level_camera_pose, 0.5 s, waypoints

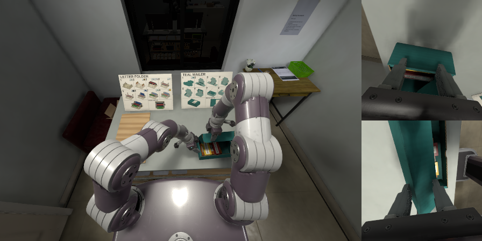R 189 692 410, 1 100 -1, 12 -1 -99, 43. L 109 793 387, 48 88 5, -10 0 99, 60. Base. Camera 865, 0 80 61, 100 0 0
R547673352501600499512499401043 L527698347548588505490500599060 B500500500

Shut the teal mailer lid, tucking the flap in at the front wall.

R549684344500600508513508401048 L527699346548588504490501600060
